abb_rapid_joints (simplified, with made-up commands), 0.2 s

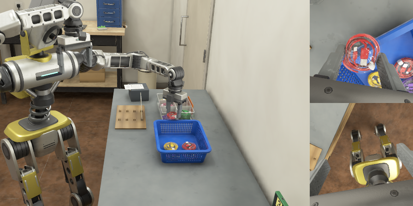R joints 140 11 -90 92 -40 97 -95, 278 22 419, 0 0 -100, 0 -100 0, 110. L joints 35 79 -33 94 -99 93 -76, 389 485 109, 0 0 -100, 100 7 0, 52. Torso joints 448. Base. Camera 1290 -627 805, -62 67 -41, 72 69 4
T_ROB_R: MoveAbsJ [140.1,11.1,-89.5,92.5,-40.2,96.8,-95.2], v10, fine, tool0;
T_ROB_R: g_MoveTo 110.0;
T_ROB_L: MoveAbsJ [34.6,79.0,-32.6,93.6,-99.1,93.0,-76.3], v10, fine, tool0;
T_ROB_L: g_MoveTo 52.2;
Set_torso [447.5];
Set_base [0.0,0.0,0.0];

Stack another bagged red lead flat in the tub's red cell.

T_ROB_L: MoveAbsJ [28.5,87.7,-32.9,90.3,-92.3,85.6,-84.2], v300, fine, tool0;
T_ROB_L: g_MoveTo 52.0;
Set_base [-0.1,0.0,0.0];
